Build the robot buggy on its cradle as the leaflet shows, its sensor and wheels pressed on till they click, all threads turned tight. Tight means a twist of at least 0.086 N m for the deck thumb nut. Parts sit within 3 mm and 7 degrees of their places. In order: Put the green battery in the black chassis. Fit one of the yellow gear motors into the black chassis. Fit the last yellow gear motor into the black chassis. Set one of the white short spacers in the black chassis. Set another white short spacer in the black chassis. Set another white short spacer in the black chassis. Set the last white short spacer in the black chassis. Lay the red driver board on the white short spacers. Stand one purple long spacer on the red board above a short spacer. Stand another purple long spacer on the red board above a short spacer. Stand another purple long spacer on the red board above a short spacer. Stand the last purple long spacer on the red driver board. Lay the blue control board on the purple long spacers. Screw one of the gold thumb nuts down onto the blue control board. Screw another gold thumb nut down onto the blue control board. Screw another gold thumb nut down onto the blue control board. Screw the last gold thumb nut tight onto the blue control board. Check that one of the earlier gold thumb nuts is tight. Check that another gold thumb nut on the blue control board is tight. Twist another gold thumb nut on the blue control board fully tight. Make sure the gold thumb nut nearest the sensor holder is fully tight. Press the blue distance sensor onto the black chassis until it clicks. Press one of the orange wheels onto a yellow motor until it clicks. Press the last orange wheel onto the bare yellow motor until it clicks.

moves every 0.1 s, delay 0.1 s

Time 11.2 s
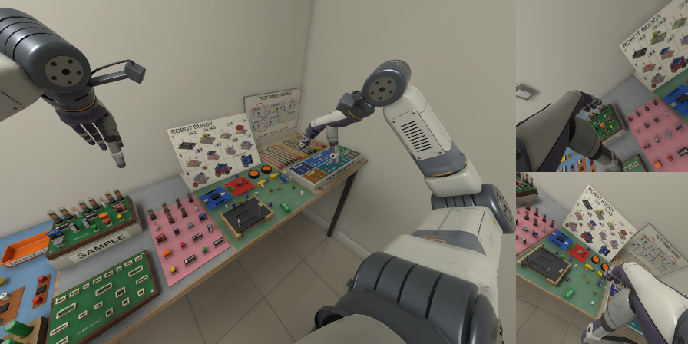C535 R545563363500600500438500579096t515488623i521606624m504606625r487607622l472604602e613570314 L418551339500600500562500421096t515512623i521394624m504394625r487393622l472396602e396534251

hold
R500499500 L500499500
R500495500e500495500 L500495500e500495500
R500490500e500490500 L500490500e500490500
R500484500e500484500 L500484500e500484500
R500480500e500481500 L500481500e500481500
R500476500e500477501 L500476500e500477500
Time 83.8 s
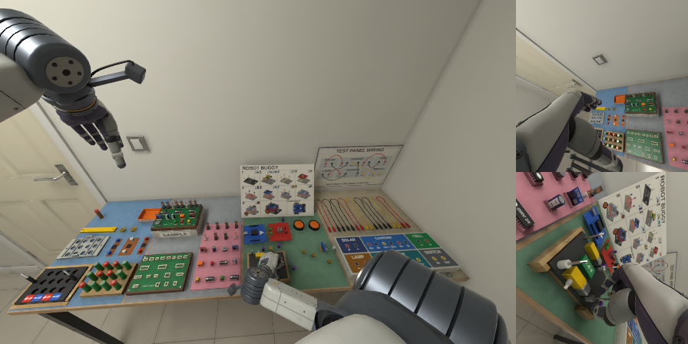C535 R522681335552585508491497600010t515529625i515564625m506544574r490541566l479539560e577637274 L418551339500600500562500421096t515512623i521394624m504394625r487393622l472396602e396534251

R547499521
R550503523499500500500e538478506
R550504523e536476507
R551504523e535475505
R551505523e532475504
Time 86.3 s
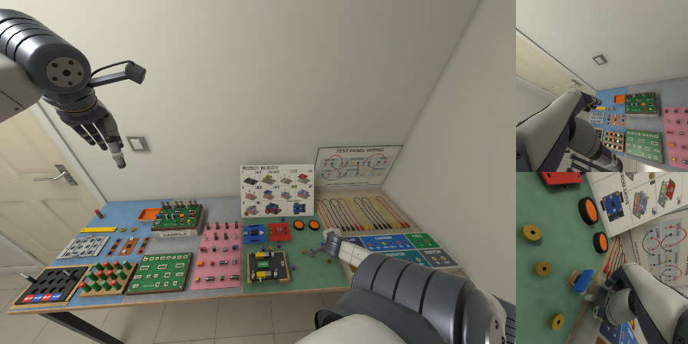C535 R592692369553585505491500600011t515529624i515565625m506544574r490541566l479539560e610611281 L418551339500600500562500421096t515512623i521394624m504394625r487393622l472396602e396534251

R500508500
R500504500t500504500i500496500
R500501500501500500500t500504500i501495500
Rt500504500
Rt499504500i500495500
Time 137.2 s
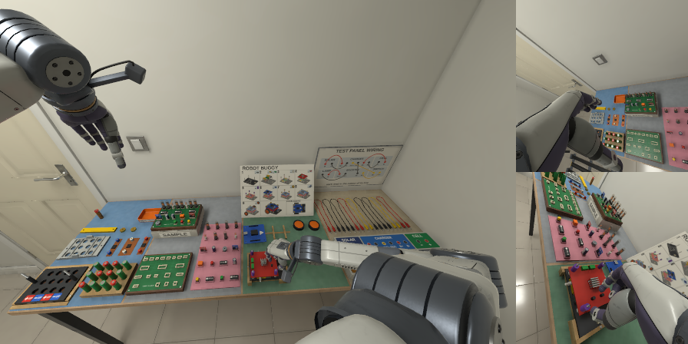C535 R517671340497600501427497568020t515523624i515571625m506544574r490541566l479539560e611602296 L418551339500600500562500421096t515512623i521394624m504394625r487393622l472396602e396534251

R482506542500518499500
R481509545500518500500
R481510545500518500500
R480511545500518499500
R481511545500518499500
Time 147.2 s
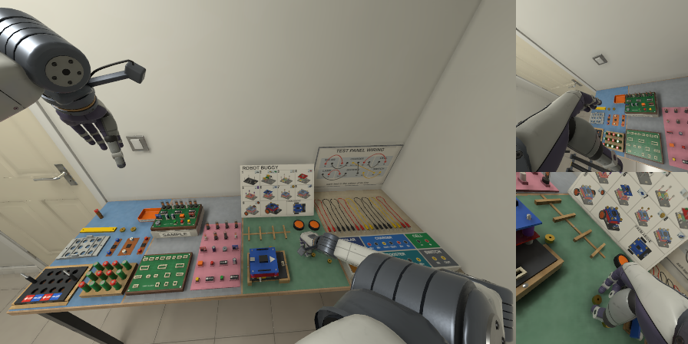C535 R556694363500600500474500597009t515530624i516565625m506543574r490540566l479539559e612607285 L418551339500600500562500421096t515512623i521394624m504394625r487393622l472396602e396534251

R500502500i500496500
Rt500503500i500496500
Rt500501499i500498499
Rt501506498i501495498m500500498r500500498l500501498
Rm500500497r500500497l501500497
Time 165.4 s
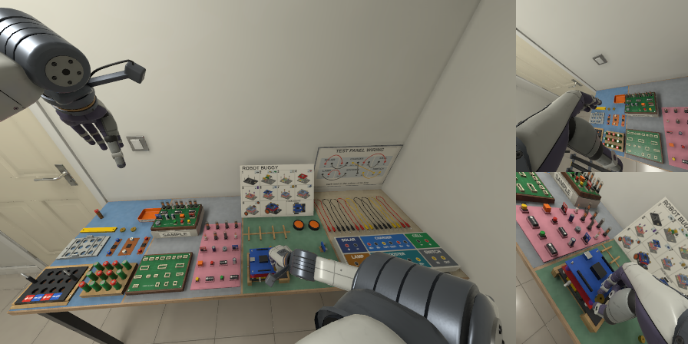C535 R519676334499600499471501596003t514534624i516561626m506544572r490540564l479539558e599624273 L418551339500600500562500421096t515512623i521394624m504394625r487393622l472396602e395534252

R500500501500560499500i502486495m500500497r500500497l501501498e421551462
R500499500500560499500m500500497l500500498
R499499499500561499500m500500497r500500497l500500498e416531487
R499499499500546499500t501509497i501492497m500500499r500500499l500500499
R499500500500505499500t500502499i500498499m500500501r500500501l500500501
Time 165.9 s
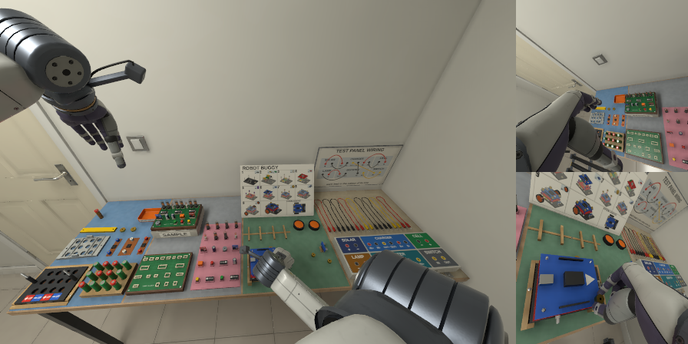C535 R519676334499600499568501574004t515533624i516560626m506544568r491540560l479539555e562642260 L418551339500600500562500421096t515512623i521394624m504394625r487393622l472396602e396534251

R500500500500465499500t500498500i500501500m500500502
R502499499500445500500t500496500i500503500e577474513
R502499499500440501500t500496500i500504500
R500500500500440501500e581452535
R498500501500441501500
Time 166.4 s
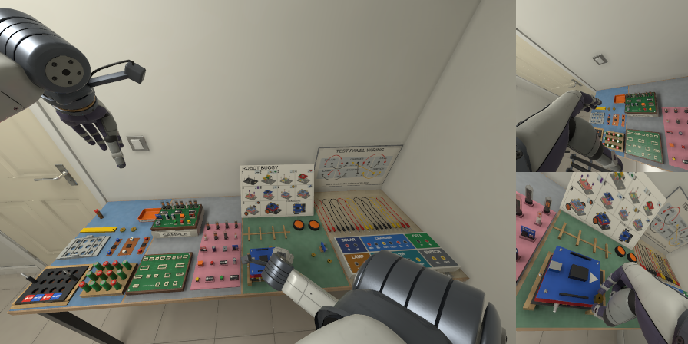C535 R519676334501600499506501600010t515529624i516564625m506544570r491540562l479539556e593628270 L418551339500600500562500421096t515512623i521394624m504394625r487393622l472396602e395534251

R498500501500441501500m500500502r500500502l500500502e562431561
R499500500500440501500t500505500i500495500m500500504r499500504l500500504
R499500499499442501500i500495500
R500500500499454501500t500505500i500495500
R501500502499493501500t500504500i500499500r500500501
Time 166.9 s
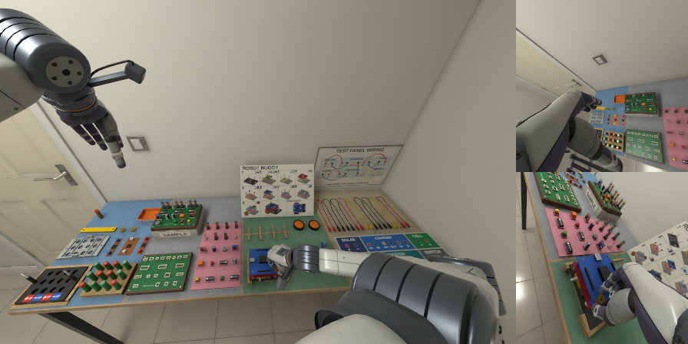C535 R519676333501600500417501556006t515532624i515562626m506544574r490540566l478539559e612593304 L418551339500600500562500421096t515512623i521394624m504394625r487393622l472396602e395534251

R501500502500532501500t500501499i500497499
R501500500500553501500t501508498i501493498m500500499r500500499l501500499e484574423
R502499500501558500500t503513496i502489497m500500497r500500497l501500497
R501499501500559499500t502513496i502487496e446572433
R500500502500560499500i502486495m500500497r500500497l501500497
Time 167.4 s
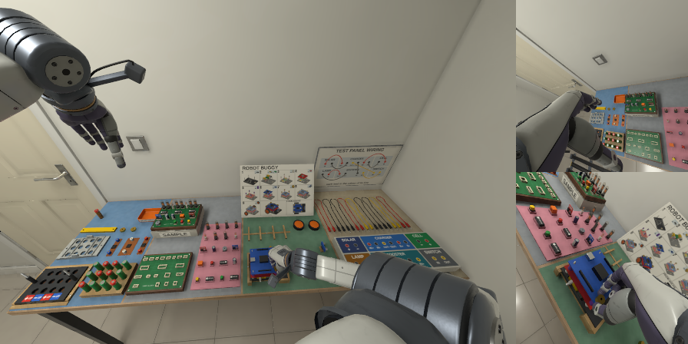C535 R519676334500600499466500594004t515534624i516561626m506544572r490540564l479539558e600622274 L418551339500600500562500421096t515512623i521394624m504394625r487393622l472396602e395534252

R500500502500560499500i502485495m500500497r500500497e423552460
R500500500500560499500m500500497l500500498
R500499500500560499500t502513496i502488496m500500497r500500497l500500498e417532485
R500499499500555499500t501510497i501490497
R499500499500518499500t500504499i500496499m500500501r500501500l501500500
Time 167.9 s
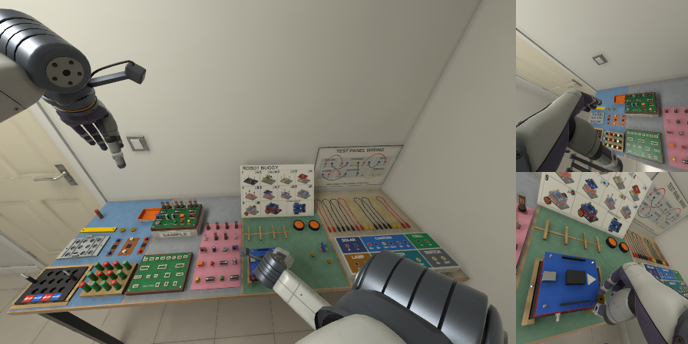C535 R519676334499600500564501577004t515533624i516560626m507544568r490540560l479540554e562642260 L418551339500600500562500421096t515512623i521394624m504394625r487393622l472396602e396534251

R500500499500474499500t500499500i500501500r500500502l500500501e535492504
R502500499500448500500t500496500i500502499
R502500499500441501500t500496500i500503499e582467519
R500500500500441501500i500502500
R498500501500441501500t500499500e575445544
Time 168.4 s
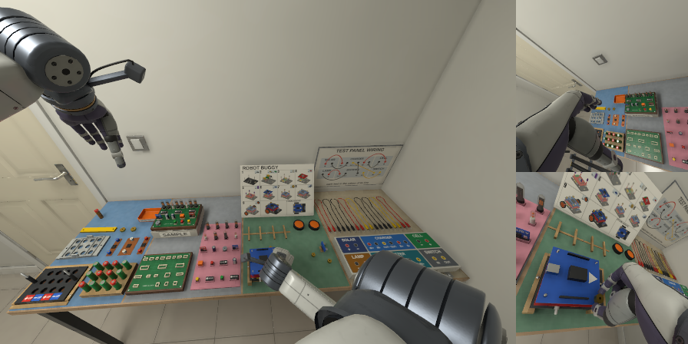C535 R519676334501600500513500599009t515530624i515563625m507544569r490540561l478540555e591630267 L418551339500600500562500421096t515512623i521394624m504394625r487393622l472396602e395534252

R498499501500441501500
R499499500500440501500t500504500i500496500m500499505r500500505l500499505
R499500500499442501500i500495500
R499500500499446501500t500504500i501494500
R501500502499480501500t500501501i500500499e503465535
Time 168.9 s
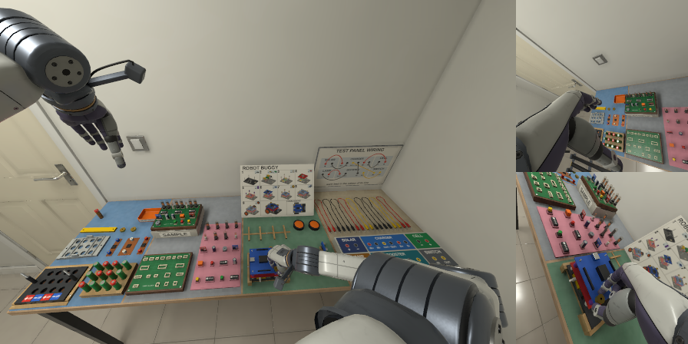C535 R519676333501600500421501562006t515532624i515561626m507543573r490540566l478538560e612595302 L418551339500600500562500421096t515512623i521394624m504394625r487393622l472396602e396534251

R501500502500522501500t500504499i501495498r500501499l501501499
R500500500500549501500t500509497i501491497m500500497r500500497l501501498
R502499500501556500500t502514495i502489497l501500497e470577422
R502499501500559499500m500500497r500500497l501500497
R501499502500559499500i502487496m500500497r500500497
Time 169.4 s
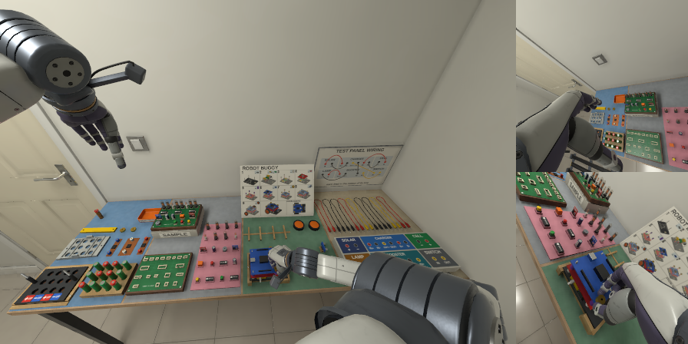C535 R519676334500600499460500592003t514534624i516561626m507543571r490540564l479539557e602620276 L418551339500600500562500421096t515512623i521394624m504394625r487393622l472396602e395534252

R500499502500546499500t502510497m500500497r500500497l501500497
R500499500501524499500m500500497r500500497
Rm500500497r500500497l500500498e493505499
Rm500500497r500501497l500500498
hold
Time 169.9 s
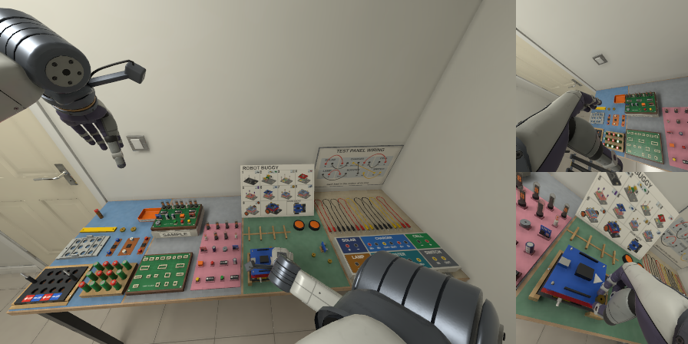C535 R519676333500600500511500599004t515533624i516560626m507544567r491540559l479539554e588632265 L418551339500600500562500421096t515512623i521394624m504394625r487393622l472396602e396534251

R500499500499505500500m500500497l500501498
R500499500500525500500m500501498r499501499
R500500500500546500500
R500500499500556500500e422527487
R499499499500548499500t501509497i501492497m500500499r500501499l500501500
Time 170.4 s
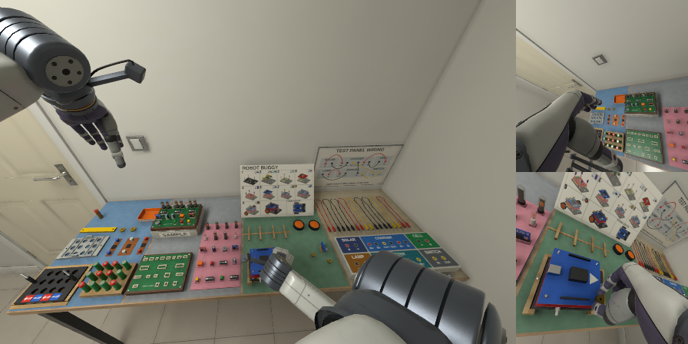C535 R519676334499600500552500586004t516533624i516560625m507544564r490541557l479540552e567641259 L418551339500600500562500421096t515512623i521394624m504394625r487393622l472396602e396534251

R499499499500507499500t500502499i500497499m500499500r501500500l500501500
R500500499499467500500t500498500i500501500l500499500e545488505
R502499499500445500500t500496500i500502500m500500501r500499500l500499500
R502499499500440500500t500496500i500503500
R500500500500439501500t500498500e583453533
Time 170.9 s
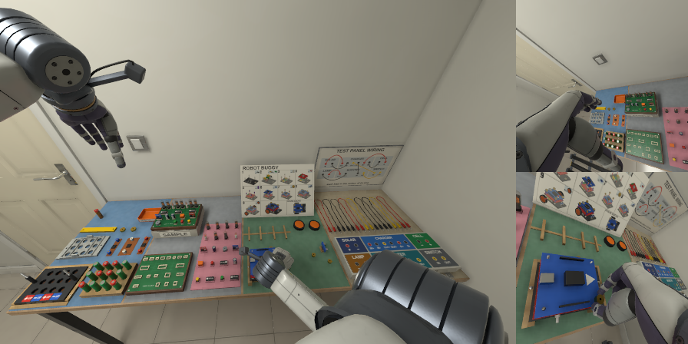C535 R519676334501600500531500595008t516530624i516562626m507544564r491541557l478540552e583635264 L418551339500600500562500421096t515512623i521394624m504394625r487393622l472396602e396534251

R498500500499439501500i500502500m500500502r500500502l501500502
R498500500499441501500t499500501m500499505l500500503
R499500500500441501500t499504501i500495500m499499510r500500509l501499508e552425571
R499500499499444502500t499505500i500495500m499500508e533423576
R500500498499447501500t499506500i500495500
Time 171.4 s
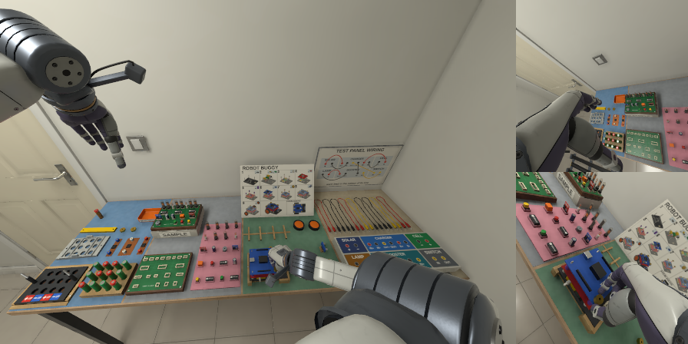C535 R519676334501600500434500575007t515530625i516562626m506543572r491540563l479539557e612602294 L418551339500600500562500421096t515512623i521394624m504394625r487393622l472396602e396534251

R501500499499481501500t499501500i500496500l500500501e504468531
R501500500499522500500t500505498i501494498e499523475
R500500498500549501500t500511496i501491496m500500497r500500497l500500498e488563435
R501500499501557500500t502516495i502488496l501500497
R501499499500559500500m500500497
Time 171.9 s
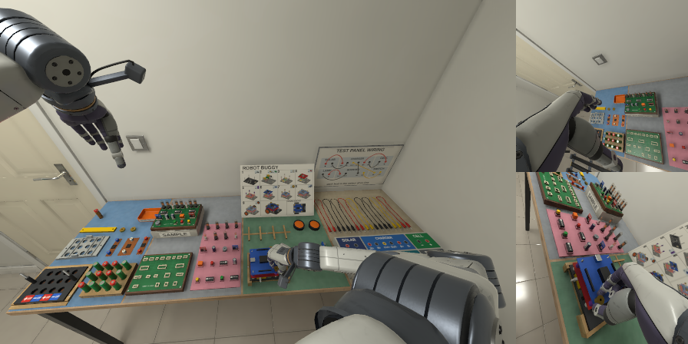C535 R519676334500600499443500582004t514532624i516559625m506544573r490541564l479539559e608613283 L418551339500600500562500421096t515512623i521394624m504394625r487393622l472396602e396534251

R500499500500560499500t503513496i502488496m500500497r500500497l501501497
R500500500500560499500m500500497e425556456
R499500500500560499500m500500497r499500497l500500498
R499499499500560499500t503513496m500500497r499500497l500500498e422534487
R499499499500558499500t503512496i502489496r500500498
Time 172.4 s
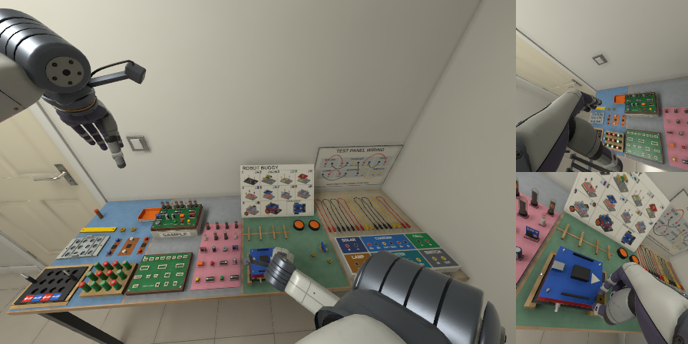C535 R520676334499600499544501590004t514533624i516560625m506544568r490540560l479539555e572639262 L418551339500600500562500421096t515512623i521394624m504394625r487393622l472396602e396534251

R499499499500525499500t501505499i501494498m500500499r501500500e469509503
R499499500500480499500t499499500i500499500m500500502r500500502l500500501
R501499500500450500500t499496500i499501500
R502500499500442501500t499495500i499503500r500500501e579467518
R501500500500440501500t500497500
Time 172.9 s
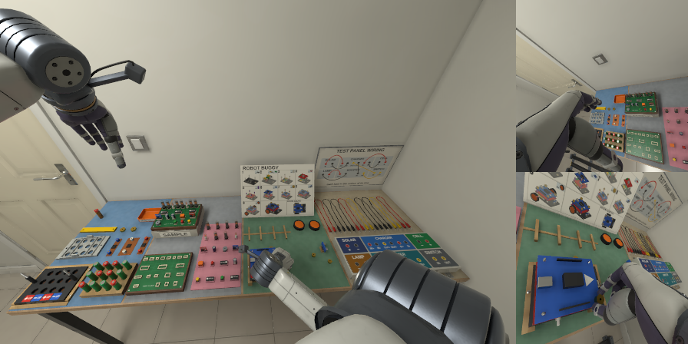C535 R519676334500600500538500593008t515530624i516562626m506544568r490540561l479540555e583635266 L418551339500600500562500421096t515512623i521394624m504394625r487393622l472396602e396534251

R499500501500440501500t500499500e575444542
R498500501500440501500i500501500
R498500500499440501500t500503500i500497500m500499505r499500505l500499505
R498500499499441501500t501505500i501495500e533420578
R499500499499442501500i501495500m500500504
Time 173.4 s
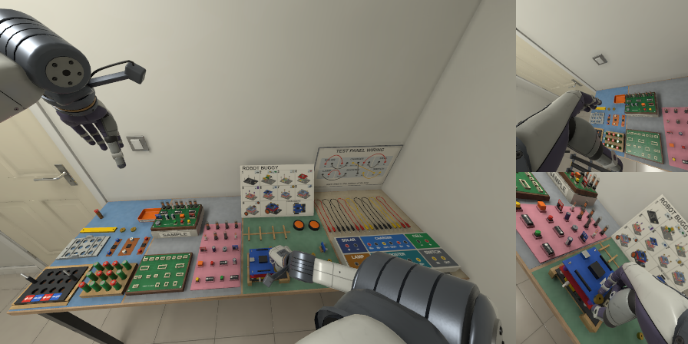C535 R519676334501600500438501579008t514530624i515562626m506543572r490540564l479539557e612602295 L418551339500600500562500421096t515512623i521394624m504394625r487393622l472396602e396534251

R501500501499472501500t500502500i500499500
R501500502499517501500t500504499i500495498
R500500499500548501500t500509497i501490496m500500497r500500497l501501498
R502499499501559500500t502514496i502488496e474580420
R502499500501560499500m500500497r500500497l501501497
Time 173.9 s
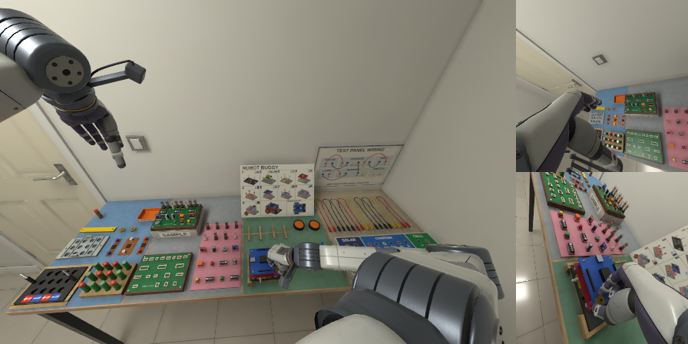C535 R519676333500600499441501581004t513532624i516559625m506544572r490540564l479539558e609611285 L418551339500600500562500421096t515512623i521394624m504394625r487393622l472396602e396534251

R500500501500560499500i502487496m500500497r500500497l501500497
R500500501500560499500m500500497e428559454
R500499500500560499500m500500497r500500497l500500498
R500499500500560499500e419538480
R500500499500559499500t502511497i502488496m500500498l500500498
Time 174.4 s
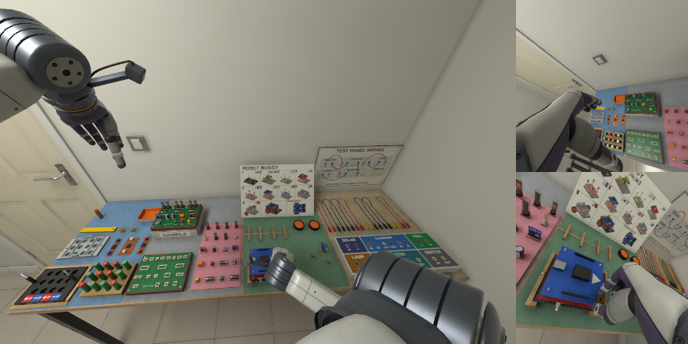C535 R519676334500600499541501591004t515533624i516560626m506544568r490540560l479540555e574639263 L418551339500600500562500421096t515512623i521394624m504394625r487393622l472396602e396534251

R499500499500530499500t501505498i501494498m500500499l500500499
R499499499500486499500t499500500i500501500m500500501r500500501l500500501e519495503
R501500499500453500500t500497500i500502500
R502500499500442501500t500495500i500503500l501500501
R501500500500441501500e579457528
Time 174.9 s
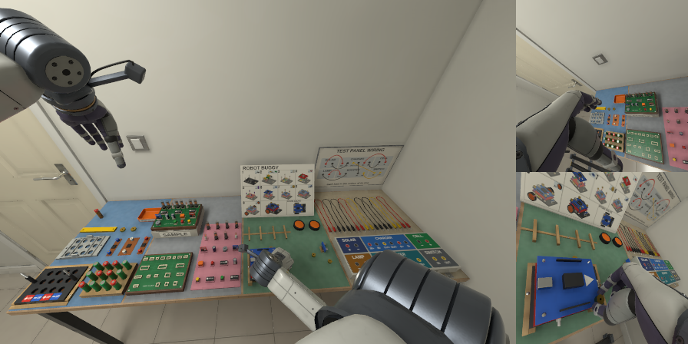C535 R520676334501600500539500592007t515531624i516562626m507544568r490540560l478540555e582635265 L418551339500600500562500421096t515512623i521394624m504394625r487393622l472396602e396534251

R499500501500440501500t499499500i499502500
R498500501500440501500
R498500500499440501500t500501501i499499500m500500503r500500502l500500502e555425566
R499500500499441501500t501505500i501494500m500500506r500500506l500499505
R499500499499442501500t501505500r500500505
